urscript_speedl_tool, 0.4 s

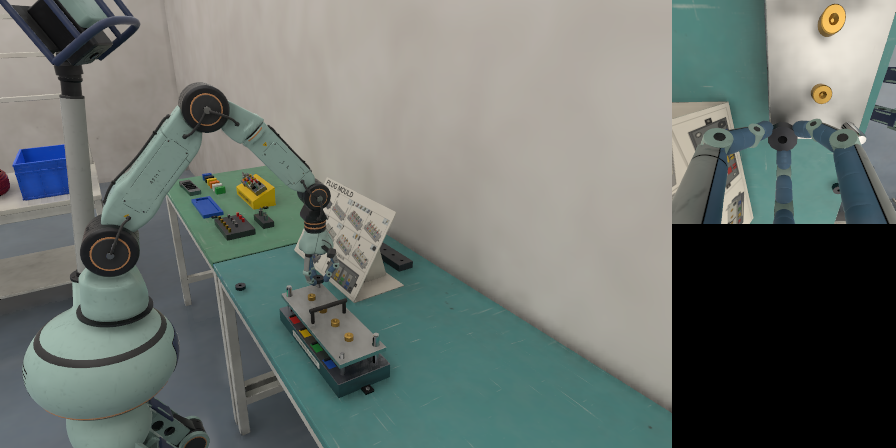R -65 646 1131, 1 100 0, -100 1 1, 27, tips 0 -22 146, 18 9 146, -19 11 146. Base. Camera 765, -1 39 92, 100 2 0

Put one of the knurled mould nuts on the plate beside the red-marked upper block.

speedl(in_tool([0.000, -0.003, 0.012, 0.00, 0.00, 0.00]), a=5)
rq_move(233)
set_thumb([0.000, 0.000, 0.000])
set_index([0.000, 0.000, 0.000])
set_middle([0.000, 0.000, 0.000])
set_base([0.000, 0.000, 0.000])
